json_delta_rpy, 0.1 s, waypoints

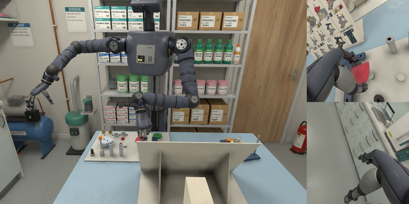R 475 -542 185, 0 0 -100, 91 -42 0, 96, tips 15 -12 123, 21 106 124, 4 106 125, -13 107 122, -28 104 102. L 445 101 74, 1 0 -100, -78 -62 0, 50, tips 16 -11 124, 23 -73 126, 6 -77 125, -10 -42 56, -22 -42 51. Base. Camera 1217 436 615, -88 -30 -37, -33 94 1

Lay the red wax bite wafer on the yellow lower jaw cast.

{"right": {"position": {"x": -0.2, "y": 0.7, "z": 0.5}, "rotation": {"roll": 0.3, "pitch": -0.2, "yaw": 0.0}, "thumb": {"thumb_x": 0.0, "thumb_y": 0.1, "thumb_z": 0.0}}, "left": {"position": {"x": -11.7, "y": 32.8, "z": 23.0}, "rotation": {"roll": 0.1, "pitch": 0.4, "yaw": -0.3}, "grip": 0.37, "thumb": {"thumb_x": 0.6, "thumb_y": -12.6, "thumb_z": -1.1}, "index": {"index_x": -0.7, "index_y": 7.0, "index_z": -1.1}, "middle": {"middle_x": 0.0, "middle_y": 6.7, "middle_z": -1.3}, "ring": {"ring_x": 0.5, "ring_y": 1.2, "ring_z": 0.9}, "little": {"little_x": 0.4, "little_y": 0.0, "little_z": -0.1}}, "base": {"forward": 0.0, "left": 0.0, "turn_left": 0.1}}
